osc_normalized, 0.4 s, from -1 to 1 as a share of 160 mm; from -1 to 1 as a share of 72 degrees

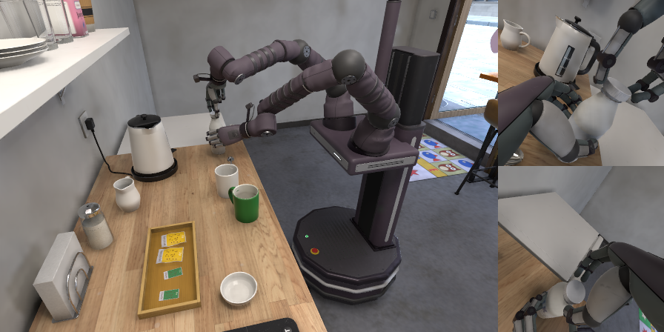R 692 -26 187, 0 1 -100, 15 -99 0, 50, tips 15 9 140, 24 75 141, 6 74 141, -9 32 70, -22 32 63. L 687 -20 93, 31 -85 -42, -94 -34 -1, 50, tips 15 -12 139, 21 -77 140, 4 -78 140, -12 -73 135, -28 -77 121. Camera 776 1149 611, -16 -85 -51, -98 20 -3

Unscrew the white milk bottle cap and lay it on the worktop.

[0.001, 0.000, -0.005, -0.004, -0.001, -0.014, 0.12, 0.000, 0.000, 0.000, 0.000, 0.000, 0.000, 0.000, 0.000, 0.000, 0.000, 0.000, 0.000, 0.000, 0.000, 0.000, 0.000, -0.001, 0.000, 0.000, 0.000, 0.000, 0.37, 0.000, 0.000, 0.000, 0.000, 0.000, 0.000, 0.000, 0.000, 0.000, 0.000, 0.000, 0.000, 0.000, 0.000, 0.000]
